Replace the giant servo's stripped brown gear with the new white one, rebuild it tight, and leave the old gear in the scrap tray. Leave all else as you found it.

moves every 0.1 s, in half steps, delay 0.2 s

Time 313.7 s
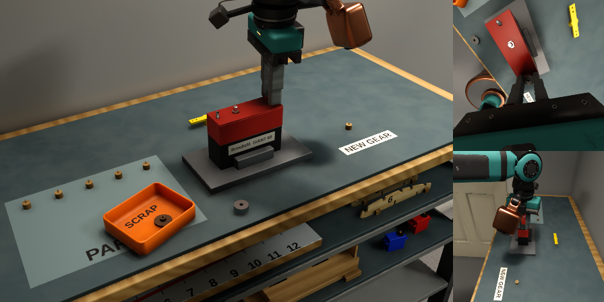C533 R513597440500600500492500600020

hold
hold
hold
hold
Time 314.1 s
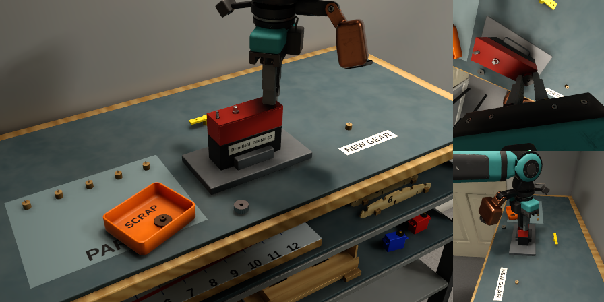C533 R513597440500600500535500594020

hold
R502496499
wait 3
R504498498500454500510
R504498500500410500509
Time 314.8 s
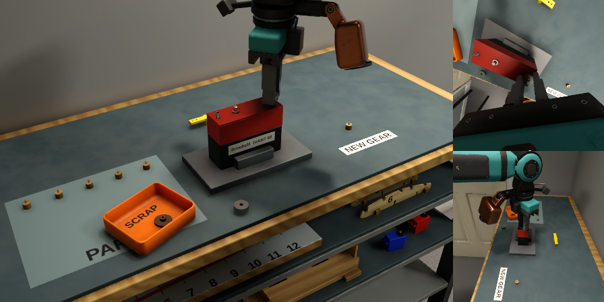C533 R513597440500600500536500593020

R504498500500370500500
R504498498500354500500
R502498499500348500500
R502498499500346500500
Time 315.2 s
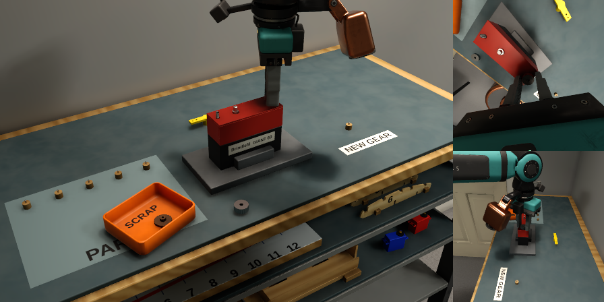C533 R513597440500600500484500599029

R502496499500346500500
R502496499501346502500
R504496498501346502500
R504496498501346502500
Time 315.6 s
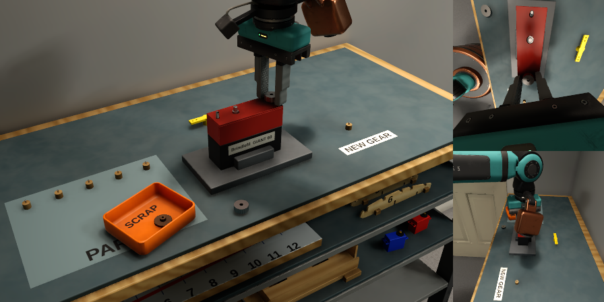C533 R513597440500600499417501556029

R504498498501346502500
R502498499501344502500
R502498499501344502500
R502496499501344502500
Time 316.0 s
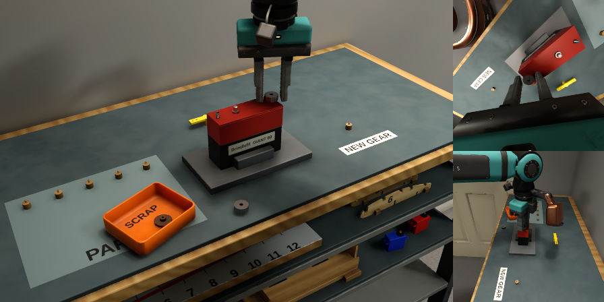C533 R513597440500600500402500479029

R504496498501346502500
R504496498500346500500
R504496498500346500500
R502496499500346500500
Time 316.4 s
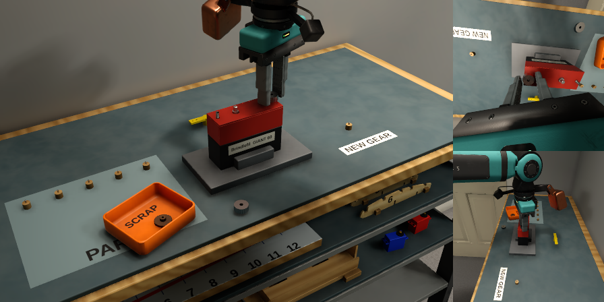C533 R513597440500600500448500415029

R503496501498346501500
R503496501498346501500
R503498501498346501500
R502498499500346500500
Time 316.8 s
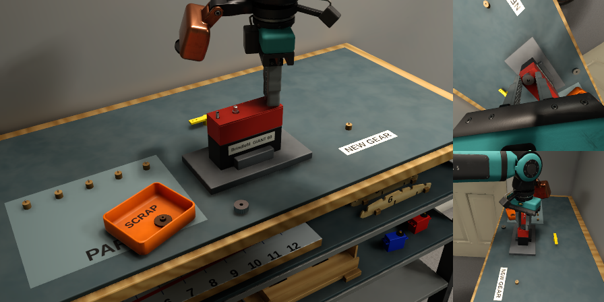C533 R513597440500600500525500403029

R504498498500346500500
R504496498500344500500
R504496498498344501500
R502496499498346501500
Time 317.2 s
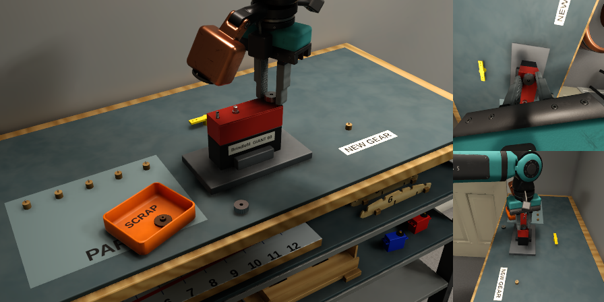C533 R513597440500600500587500452029

R502496499500402500500
R502498499500490500500
R502498499500572500487
R502498499500624500500
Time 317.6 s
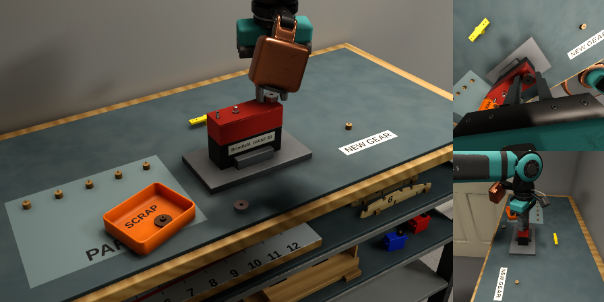C533 R513597440500600500600500509029

R502498499500644500500
R504498498500652500500
R504498498500654500500
R504498498500656500500
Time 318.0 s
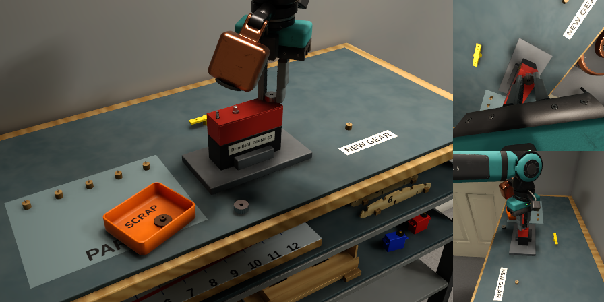C533 R513597440500600500584500445021

R502498499500656500500
R502498499500654500500
R502498499500654500500
R502498499500654500500
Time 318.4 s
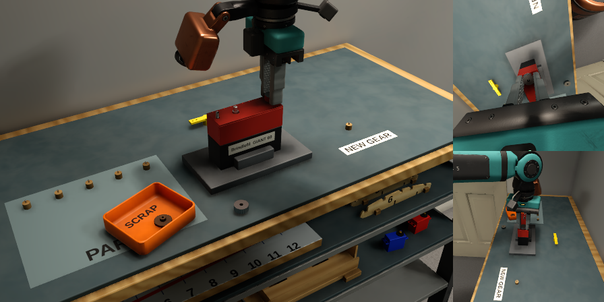C533 R513597440500600500517500402021

R503498501500654500500
R503498501500654500500
R503498501500654500500
R503498501500656500500
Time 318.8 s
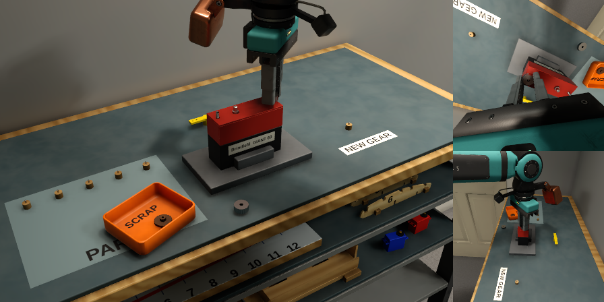C533 R513597440500600499441499419021

R503498501502656499500
R503498501501656497500
R503498501499654498500
R503498501499654498500
